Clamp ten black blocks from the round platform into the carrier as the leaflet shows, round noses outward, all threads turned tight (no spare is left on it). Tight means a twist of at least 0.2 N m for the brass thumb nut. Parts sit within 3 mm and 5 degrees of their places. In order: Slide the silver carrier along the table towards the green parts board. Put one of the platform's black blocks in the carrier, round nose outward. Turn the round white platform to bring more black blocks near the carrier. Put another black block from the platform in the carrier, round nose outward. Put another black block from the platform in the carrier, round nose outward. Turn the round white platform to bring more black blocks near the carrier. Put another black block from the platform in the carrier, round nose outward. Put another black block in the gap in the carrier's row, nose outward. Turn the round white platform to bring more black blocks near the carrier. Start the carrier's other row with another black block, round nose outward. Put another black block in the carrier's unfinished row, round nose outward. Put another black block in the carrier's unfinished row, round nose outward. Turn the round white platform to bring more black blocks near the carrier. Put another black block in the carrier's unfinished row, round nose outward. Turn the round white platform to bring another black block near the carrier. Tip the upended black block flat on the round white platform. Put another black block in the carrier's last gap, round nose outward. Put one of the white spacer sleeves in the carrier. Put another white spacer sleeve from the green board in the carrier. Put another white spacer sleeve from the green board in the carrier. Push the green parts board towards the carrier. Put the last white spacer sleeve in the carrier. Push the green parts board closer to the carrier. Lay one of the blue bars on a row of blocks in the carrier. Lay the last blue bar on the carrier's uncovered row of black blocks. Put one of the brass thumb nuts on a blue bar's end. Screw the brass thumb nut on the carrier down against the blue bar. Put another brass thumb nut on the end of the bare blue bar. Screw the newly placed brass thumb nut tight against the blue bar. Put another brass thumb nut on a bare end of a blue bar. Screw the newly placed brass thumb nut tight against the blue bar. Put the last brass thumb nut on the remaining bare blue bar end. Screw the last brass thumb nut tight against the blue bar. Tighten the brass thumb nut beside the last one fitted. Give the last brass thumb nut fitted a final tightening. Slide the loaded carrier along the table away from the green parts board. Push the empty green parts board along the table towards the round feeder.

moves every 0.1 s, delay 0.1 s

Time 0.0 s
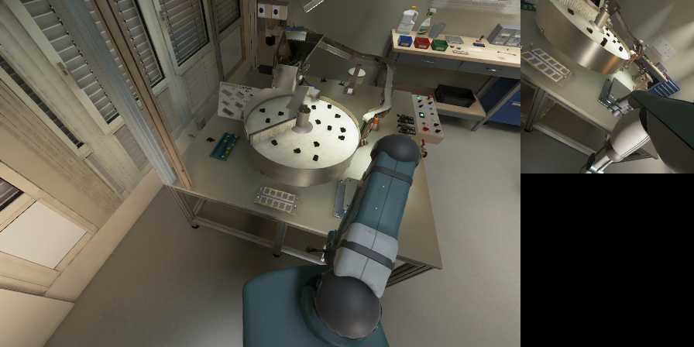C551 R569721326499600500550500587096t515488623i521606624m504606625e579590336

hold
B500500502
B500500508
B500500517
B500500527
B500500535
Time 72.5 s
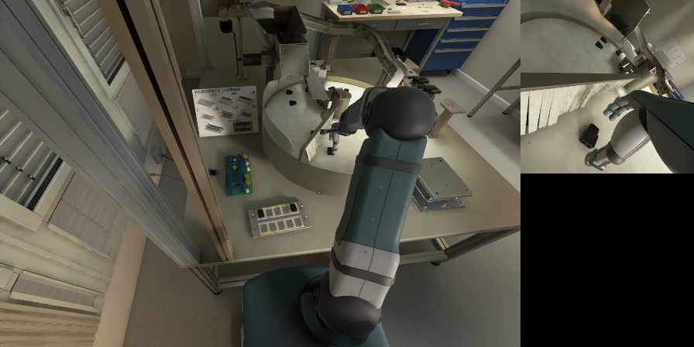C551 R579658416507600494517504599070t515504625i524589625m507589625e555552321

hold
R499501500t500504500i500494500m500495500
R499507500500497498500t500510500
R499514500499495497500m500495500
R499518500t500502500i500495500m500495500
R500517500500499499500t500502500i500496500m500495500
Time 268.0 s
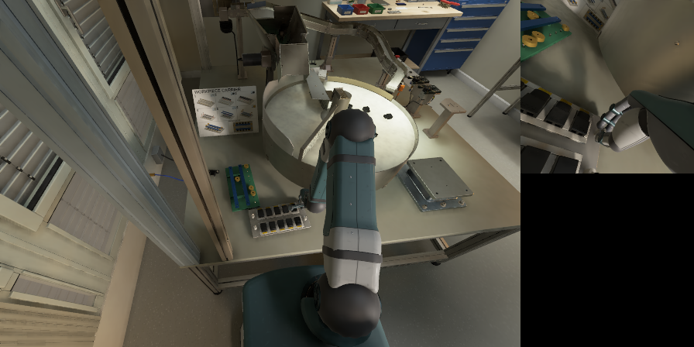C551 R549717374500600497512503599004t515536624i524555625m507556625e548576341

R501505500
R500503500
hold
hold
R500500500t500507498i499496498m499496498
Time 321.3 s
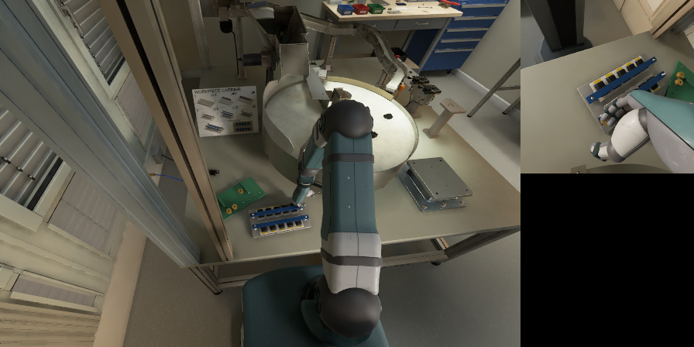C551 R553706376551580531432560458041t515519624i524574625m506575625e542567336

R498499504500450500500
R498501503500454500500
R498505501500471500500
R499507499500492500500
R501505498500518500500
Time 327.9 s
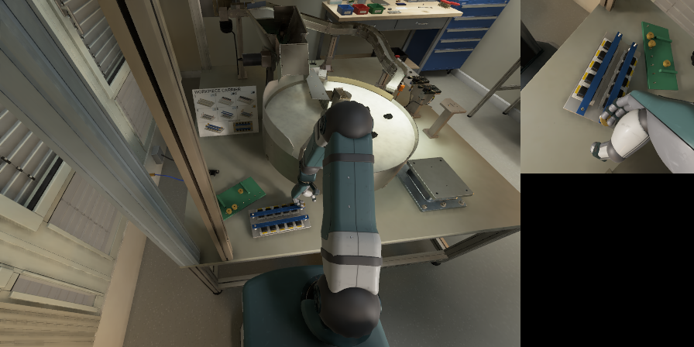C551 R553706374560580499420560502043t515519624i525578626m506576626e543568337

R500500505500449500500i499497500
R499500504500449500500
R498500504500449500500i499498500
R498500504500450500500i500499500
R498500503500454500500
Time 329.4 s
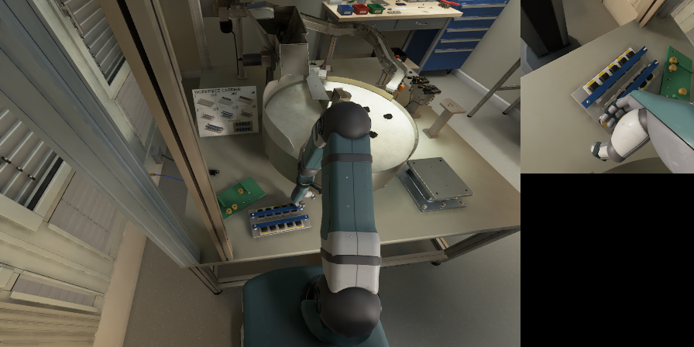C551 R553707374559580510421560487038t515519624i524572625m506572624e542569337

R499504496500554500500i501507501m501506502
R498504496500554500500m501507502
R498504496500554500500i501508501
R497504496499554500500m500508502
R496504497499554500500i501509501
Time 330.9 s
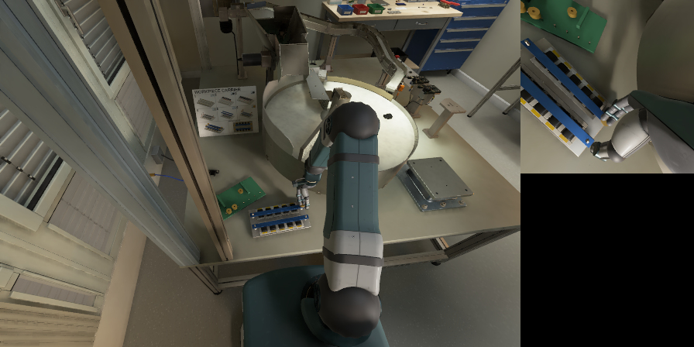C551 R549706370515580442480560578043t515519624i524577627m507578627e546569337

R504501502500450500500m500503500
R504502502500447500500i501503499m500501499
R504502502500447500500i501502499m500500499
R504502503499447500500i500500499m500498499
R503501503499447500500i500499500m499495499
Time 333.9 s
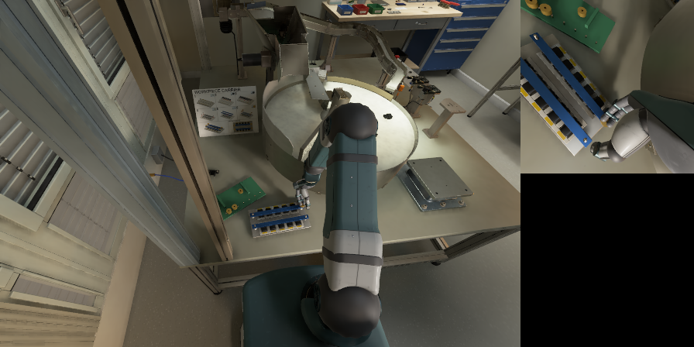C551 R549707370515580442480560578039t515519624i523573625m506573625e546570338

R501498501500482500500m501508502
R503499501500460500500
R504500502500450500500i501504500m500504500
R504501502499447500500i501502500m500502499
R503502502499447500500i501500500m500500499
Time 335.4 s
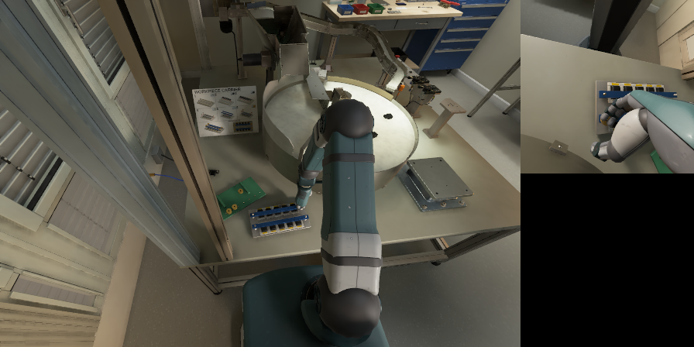C551 R551706378527580553464560429041t515519624i524574625m507575625e542567336

R499507499500492500500
R501506498500518500500
R502504498500539500500
R503503498500549500500m500503502
R503503497500551500500i501505501m499504502
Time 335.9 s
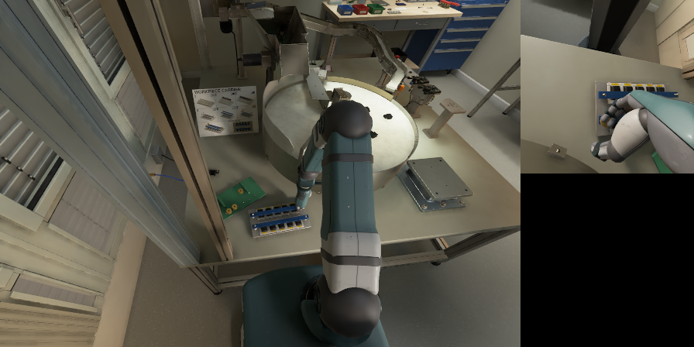C551 R552708377537580547451560437037t515519624i523571625m507571624e542568337

R502503496501552500500m499505502
R501504496501553500500i501505501
R500503496500553500500i502506501m500506502
R500503496500553500500i502507501
R499504496500553500500m500507502
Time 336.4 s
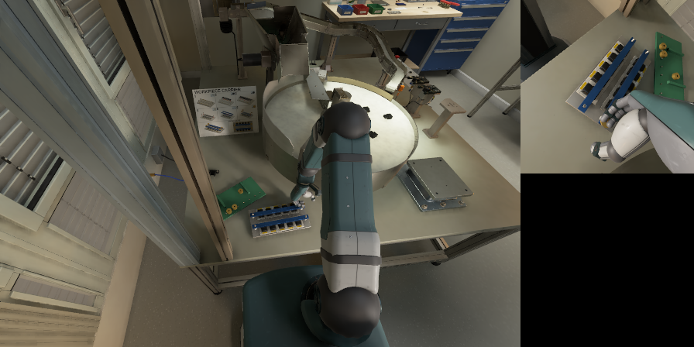C551 R553707374560580498420560502037t515519624i523571625m506572625e542569338

R498504496500553500500i501508501
R498504496500554500500m500508502
R497504497499554500500i502509501
R496504497499554500500m500509503
R496504498499551500500i502510502
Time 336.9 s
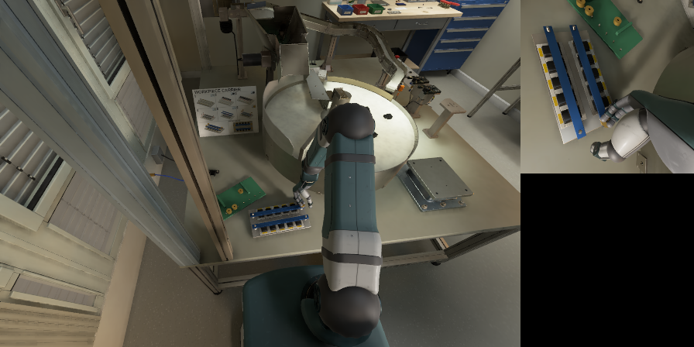C551 R550707371533580450456560567038t515519624i524572625m506572625e545570338

R497504498500533500500
Rm501509502
R500505498499503500500i502510501m501509502
Ri502511501
R500504499m501509502
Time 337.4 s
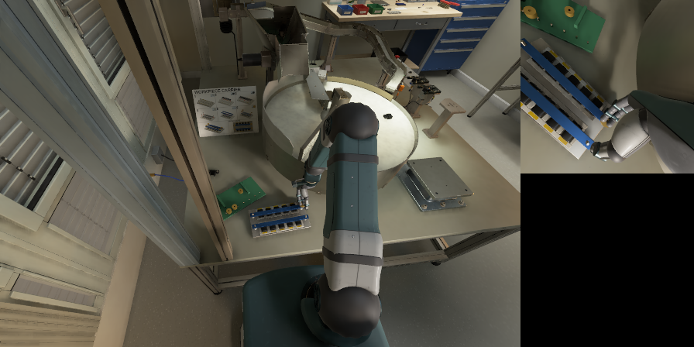C551 R549707370512581442485559579039t515519624i524572626m506573626e546570338

R500501499i502512500
R500497500499497500500m501509501
R502497501499479500500
R503499501499459500500m500505500
R504501501499449500500i500503500m500501500
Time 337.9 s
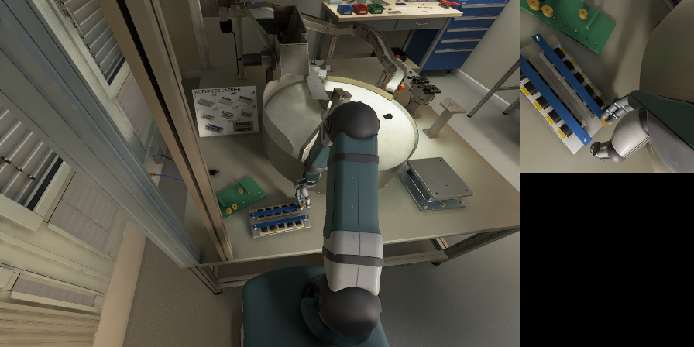C551 R550706370524580445469560574047t515519624i525581626m507581627e546569337

R504502502499448500500i500501500m499499500
R503502502499447500500i500499500m499495499
R503502502499447500500i500498500m500494499
R503501503500448500500i499497500m500495499
R502501503500448500500i499496500
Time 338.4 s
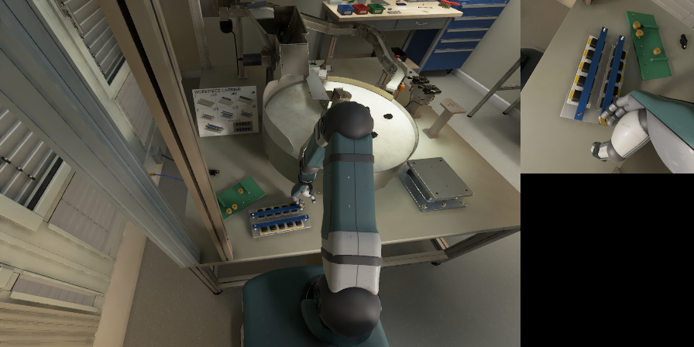C551 R553706373559580488422560517044t515519624i525580626m506577626e543569337

R501501504500448500500i499496500
R500500505500449500500i500496500m500499500
R499500504500449500500
R499500504500449500500
R498500504500450500500
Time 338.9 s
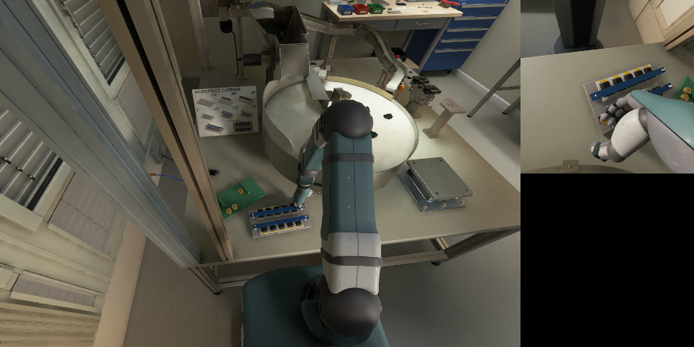C551 R553706377545580541441560447041t515519624i524574626m506575625e542567336

R497500503500454500500
R498504501500471500500
R499507499500492500500
R501506498500518500500
R503504498500539500500
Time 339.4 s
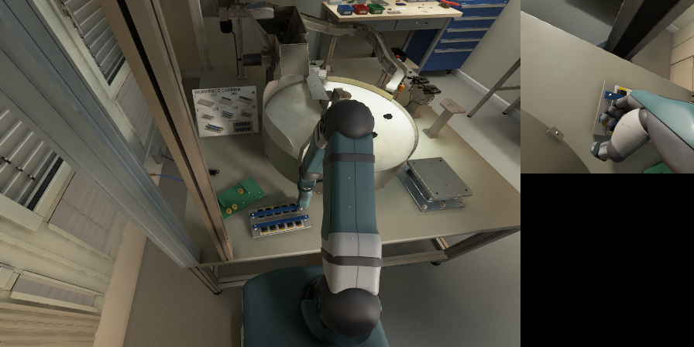C551 R551707378520580557473560425038t515519624i524571625m506572625e542567336

R503503498500549500500i500504500m500503501
R503503497500551500500i500505500m500504501
R502503497500552500500
R501503496500553500500i500505501m500505502
R500503496500553500500i501506501
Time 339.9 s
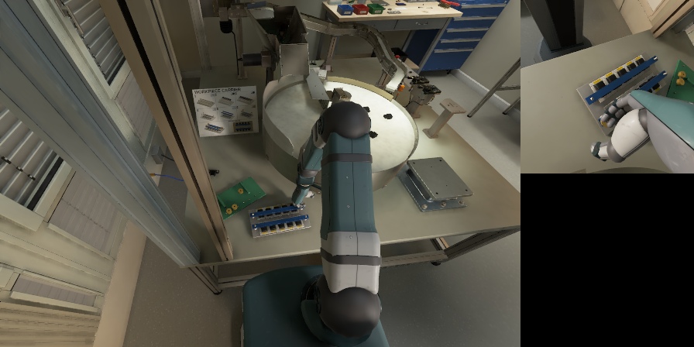C551 R553708375556580521425560472038t515519624i523572625m506572624e542569337

R500503496500553500500m501506502
R499503496500553500500i501507501
R498504496500554500500m501507501
R498504496500554500500i501507501m501507502
R497504496500554500500i501508501
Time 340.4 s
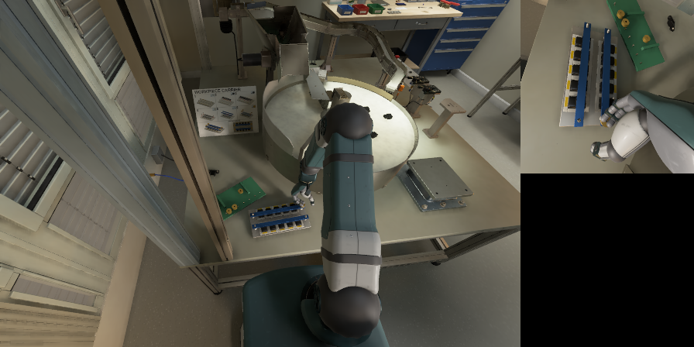C551 R552708371550580466434560545038t515519624i523572625m506572624e544570338

R496504497500554500500m500507502
R496503498499551500500i501509501m500508502
R497500499499533500500
R499496500499509500500
R501497501499481500500i501508501
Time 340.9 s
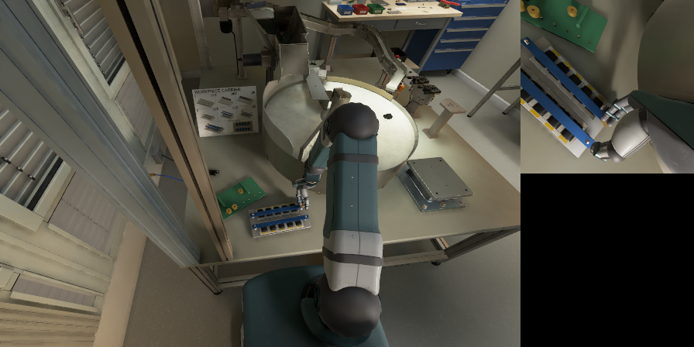C551 R549707370512580441484560578041t515519624i524575625m506576625e546570338

R503499501500460500500i501505501
R504500501500450500500i501502500m501500500
R504501502500448500500i500501500m500497499
R504501502499447500500i500499500m500495499
R504501503499447500500i500498500
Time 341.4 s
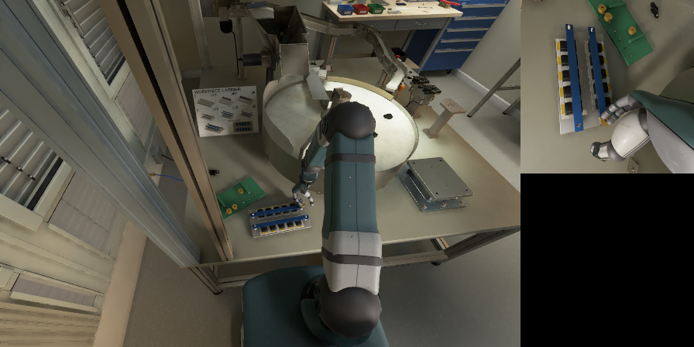C551 R552706371550580467434560545045t515519624i524579626m507578626e544569337

R503501503500448500500i500497500
R502501504500448500500i500497500m500498500
R501500504500448500500i500497500m500499500
R500500505500448500500
R499500504500449500500
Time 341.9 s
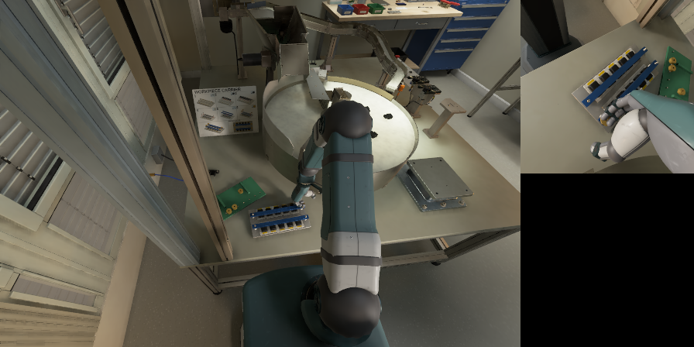C551 R553706375556580522425560472041t515519624i524575626m507574626e542568337

R498500504500450500500
R498499504500450500500
R498500503500454500500
R498504501500471500500
R499508499500492500500
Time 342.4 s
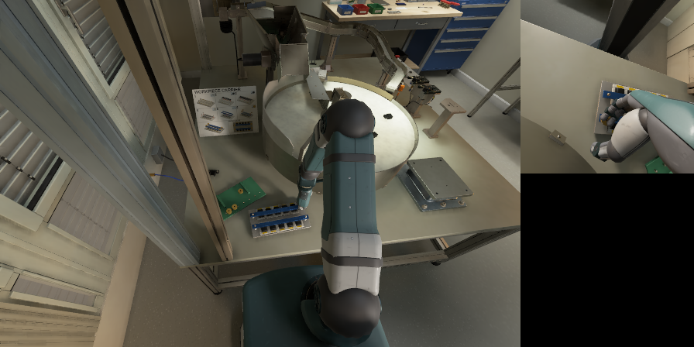C551 R551706379520580557473560425041t515519624i524575626m507574626e542567336

R501506498500518500500i499500500
R502504499500539500500
R502504498500549500500i500504500m500503501
R502503498500551500500i500505500m500504501
R502503497500552500500i500506500
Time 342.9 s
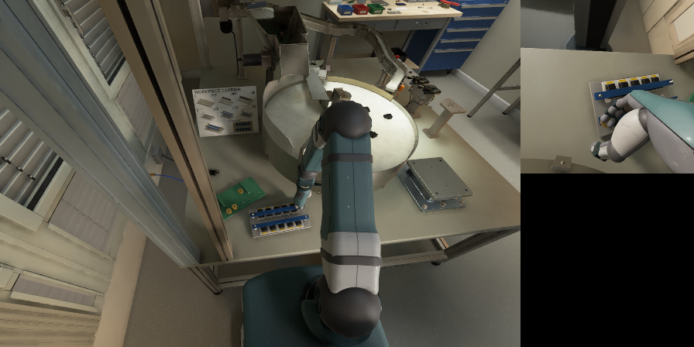C551 R552708377545580540440560447037t515519624i523571625m506571624e542568337

R502503497501553500500i500506500m500505501
R501503496501553500500i501506501m500505502
R500503496500553500500i501506501m500506502
R499503496500553500500i501507501
R498504496500554500500m500506502
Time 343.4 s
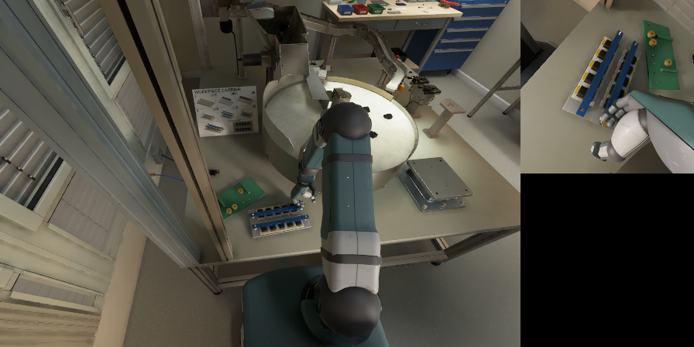C551 R553708373559580487422560517039t515519624i523572625m506573624e543570338

R497504497500554500500i501507501
R497504497500554500500
R497504498500554500500i501508501m500507502
R497504498499551500500i502508501
R498504499499533500500i502509501
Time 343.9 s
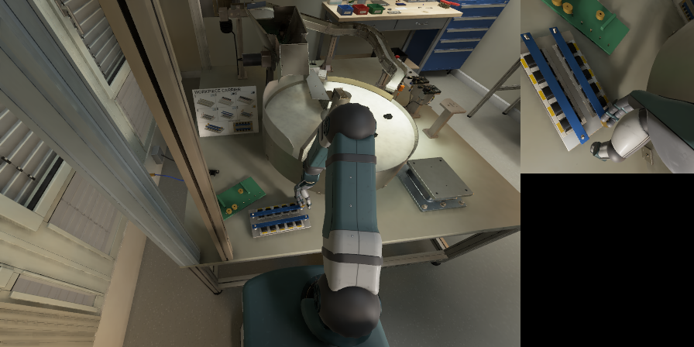C551 R550708370523580445469560574039t515519624i523573625m506573625e545570338

R499504499499513500500m500508502
Rm500508503
hold
R500503499i502510502
R500500499m500509502
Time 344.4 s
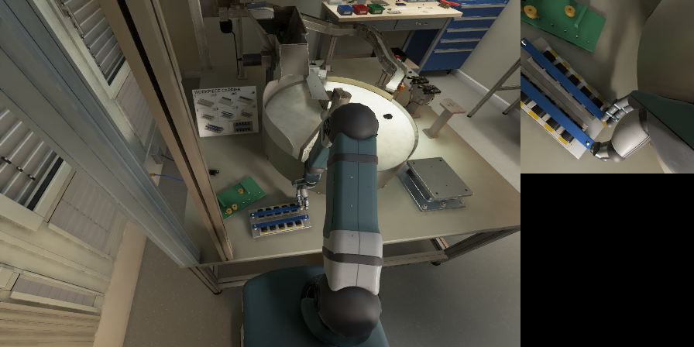C551 R549707370512580442484560579039t515519624i524573625m506573625e546570338

R501497500499497500500
R502498501499479500500
R503499502499460500500i501506500
R503501502500450500500m501502500
R504501502500448500500i500502499m501500500
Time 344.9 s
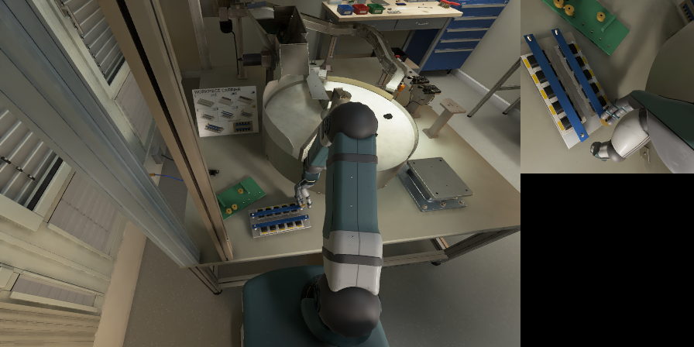C551 R551706370534580450455560566046t515519624i525579627m506580627e545569337

R504501502500447500500i500501499m500498499
R504501503499447500500i500499499m500496499
R503501503499448500500i500498500m499495499
R502501504500448500500i499497500
R500500504500448500500i499496500
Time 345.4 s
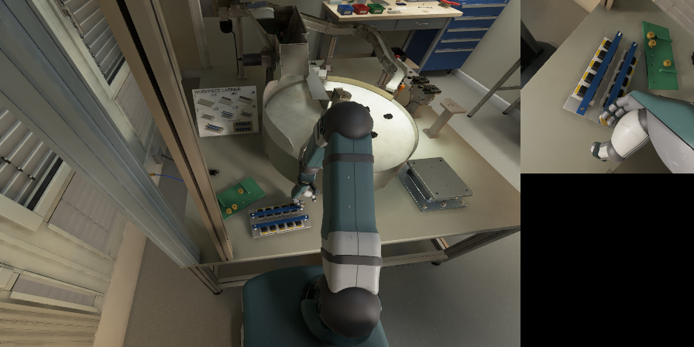C551 R553706374560580499420560501043t515519624i525578625m506576626e543569337

R500500505500449500500i499496500
R499500505500449500500
R498500504500450500500
R498500503500450500500
R498500503500453500500
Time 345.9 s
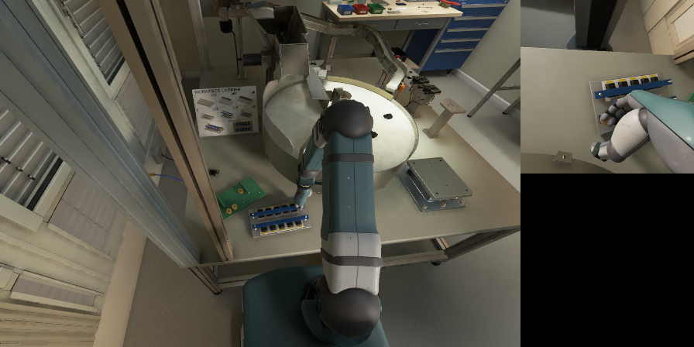C551 R552706378537580548451560437041t515519624i524574625m506575626e542567336

R498504502500470500500
R499507499500492500500
R501506498500519500500
R502504498500539500500
R502503498500549500500i501504501m501503501
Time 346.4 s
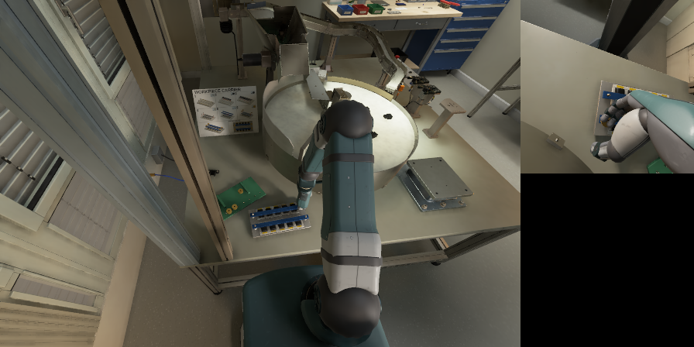C551 R551708378528580553463560429038t515519624i523571625m506572625e542568337

R502503497500551500500m501504501
R502503496500552500500i501505500
R502503496500553500500i501506500m501505501
R501503495500553500500i501507500
R500503495500553500500m500506502
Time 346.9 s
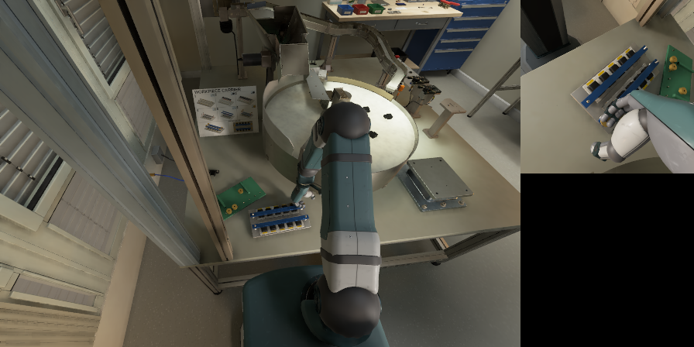C551 R553708375559580509421560487038t515519624i524572625m506572624e542569338

R499503495500553500500i500507501
R498503495500554500500m500506502
R497504496500554500500i500507501m501506502
R496504497500554500500i501507501m501507502
R496504498499554500500i501508501
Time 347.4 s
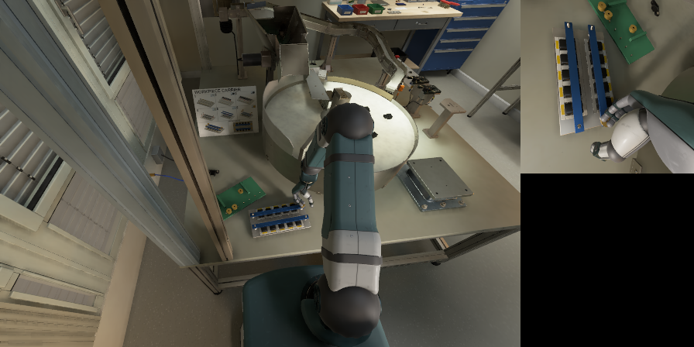C551 R551708371542580457444560558038t515519624i523572625m506573625e544570338

R496503498499550500500
R497500499499532500500i501509501m501508502
R499496500499510500500
R501497501500482500500i501508501m501507502
R503499501500460500500i501505501m500504501
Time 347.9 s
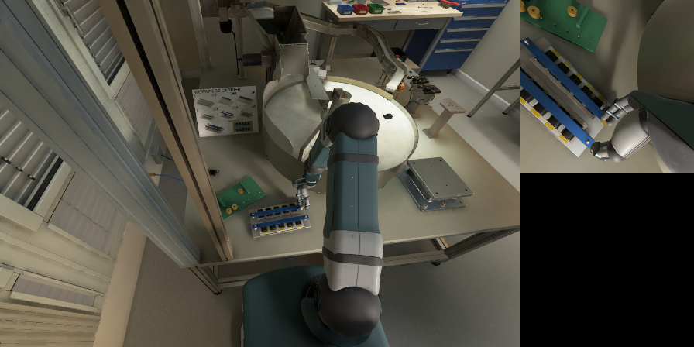C551 R549706370515580442480560577044t515519624i524578626m507578626e546570337

R504500501500449500500i501502501m500501501
R504501502499447500500i501500501
R504501502499447500500i500499500m500496499
R504501502500448500500i500498499m500495498
R503501503500448500500i500498499
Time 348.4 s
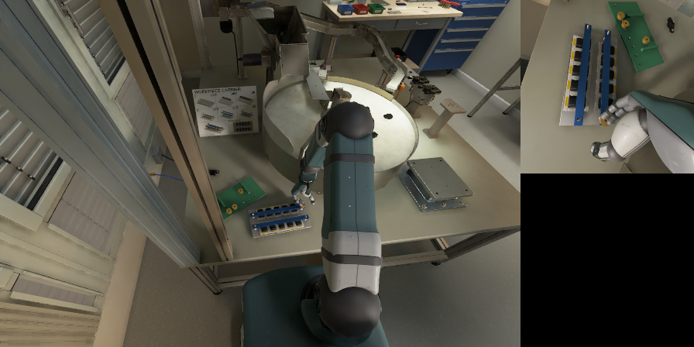C551 R553706372555580477426560531044t515519624i525579626m507578627e544569337

R501501504499448500500i500497499
R500500505500448500500
R500500505500448500500i499498500
R500500504500449500500
R499500504500450500500
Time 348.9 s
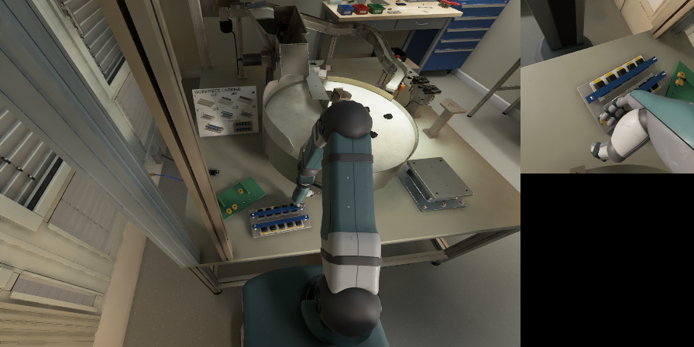C551 R553707376551580532432560458041t515519624i524575625m507575625e542568337

R498500503500450500500
R497500503500454500500
R498503502500471500500
R499507499500492500500
R501506498500518500500
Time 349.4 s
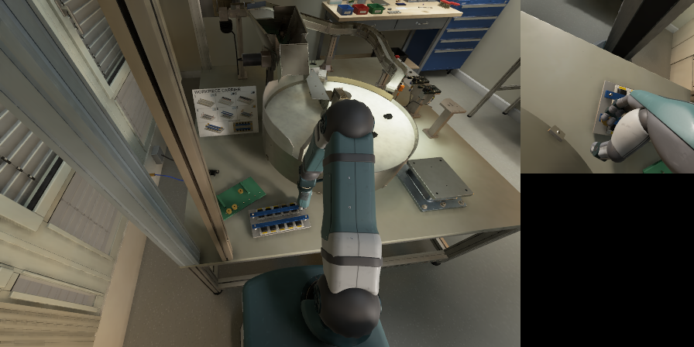C551 R551707379518580557476560424040t515519624i523574625m507574625e542567336

R502504498500539500500
R502503497500549500500m499503501
R502503497500551500500i501504500
R502503496500552500500i501505501m499504502
R501503496500553500500
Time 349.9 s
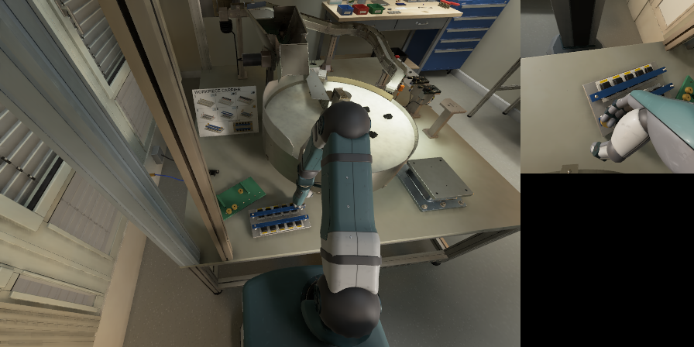C551 R553708376552580531431560459037t515519624i523571625m506572624e542569337

R500503496500553500500i501506501m500505502
R500503496500553500500m500506502
R499503496500553500500i502507501
R498504496500553500500i502507501m500507502
R498504497500554500500i502508501
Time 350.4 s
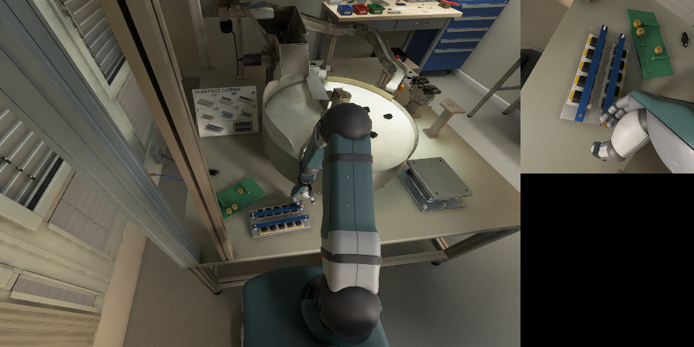C551 R552708372555580476427560532038t515519624i523572625m506572625e543570338

R497504497500554500500
R496504497500554500500i502509501m500508502
R496504498500551500500
R498504498499533500500m500508502
R499504499499513500500i502510501m500509502
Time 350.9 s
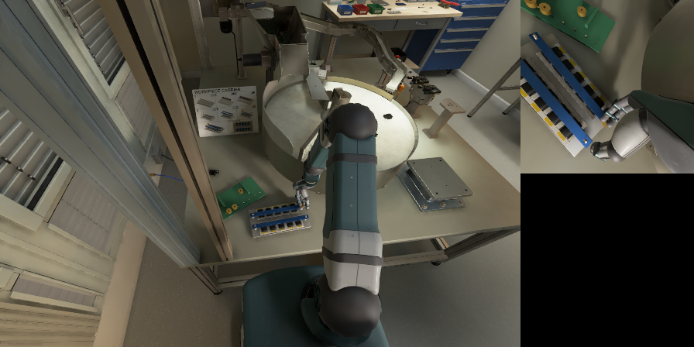C551 R549708370515580442481559578038t515519624i524572625m506573625e546570338

hold
hold
R500500499i501510501
R501497500499497500500i501511501m500509502
R502497501499479500500
R503499502499460500500
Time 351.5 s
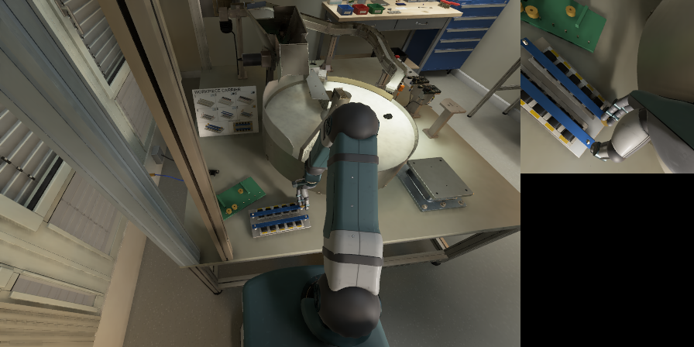C551 R549707370513580442483560578043t515519624i524577626m506577626e546569337

R504500502500450500500i501504500m501502500
R504501502500447500500i500502500m501500500
R504501502500447500500i500501500m500498500
R504502502499447500500i500499500m500495499
R503502503499448500500i500497500m499495499
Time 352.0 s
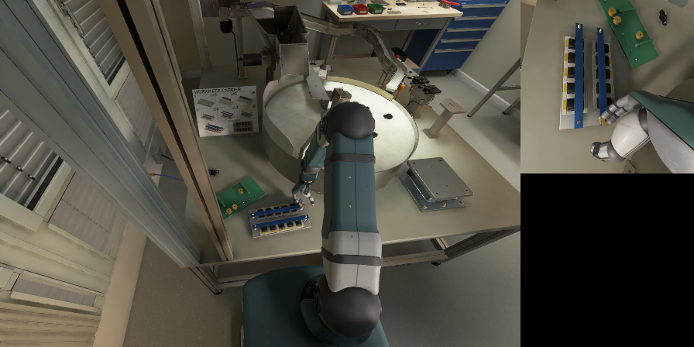C551 R552706372553580472430560539046t515519624i524581626m507580627e544569337

R502501503499448500500i500497500m500496499
R501500504500448500500i500497499
R500500505500449500500i500497500
R499500504500449500500
R498500504500449500500i499498500
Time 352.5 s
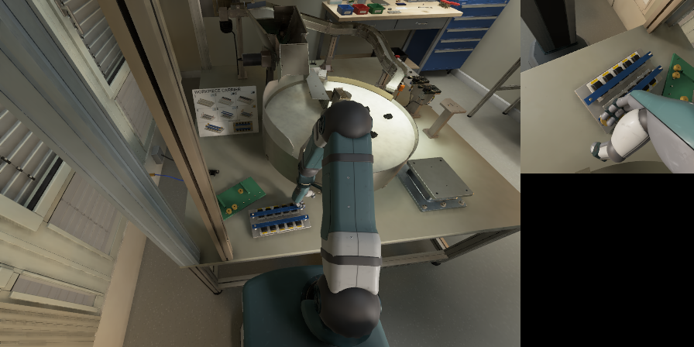C551 R553706376554580526428560465042t515519624i524576625m507575626e542568337

R498500504500450500500
R498501503500454500500
R498504502500471500500
R499507499500492500500
R501506498500518500500
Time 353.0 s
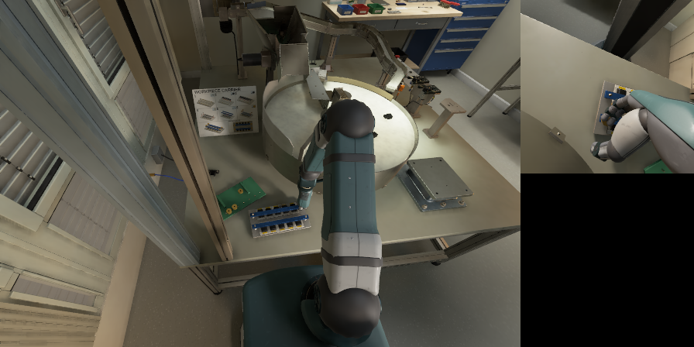C551 R551707379519580557475560424041t515519624i523574625m507575626e543567336

R502504498500539500500
R502503498500549500500i501503501m500503501
R502503497500551500500i501504501m500504501
R502503496500552500500i501505501
R502503496500553500500i501506501m500505502
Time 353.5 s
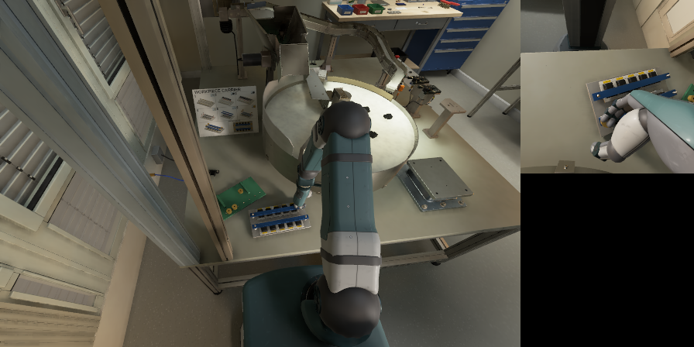C551 R553708376548580535436560452037t515519624i523571625m507572624e542569337

R501503496500553500500m500506502
R500503496501553500500i502507501
R499504496501553500500
R499504496500554500500i502507501m499506502
R498504496499554500500i501508500
